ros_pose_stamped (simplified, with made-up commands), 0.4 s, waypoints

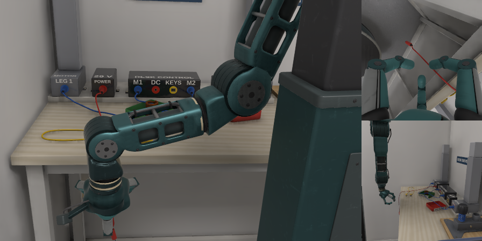R 170 360 694, 71 -4 -70, 70 -4 71, 35, tips 0 -26 137, 22 13 136, -22 13 137. Base. Camera -548 377 1189, 90 -22 -38, -22 -97 4
pose: {position: {x: 0.1704, y: 0.3601, z: 0.6940}, orientation: {x: 0.671, y: 0.634, z: 0.266, w: 0.279}}
gripper: {position: 0.0349}
thumb: {thumb_x: 0.0000, thumb_y: -0.0258, thumb_z: 0.1366}
index: {index_x: 0.0223, index_y: 0.0129, index_z: 0.1363}
middle: {middle_x: -0.0223, middle_y: 0.0129, middle_z: 0.1366}
base: {forward: 0.0000, left: 0.0000, turn_left: 0.000}

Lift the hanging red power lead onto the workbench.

pose: {position: {x: 0.1685, y: 0.3606, z: 0.6880}, orientation: {x: 0.671, y: 0.636, z: 0.265, w: 0.274}}
gripper: {position: 0.0352}
thumb: {thumb_x: 0.0000, thumb_y: -0.0261, thumb_z: 0.1365}
index: {index_x: 0.0225, index_y: 0.0127, index_z: 0.1362}
middle: {middle_x: -0.0225, middle_y: 0.0127, middle_z: 0.1366}
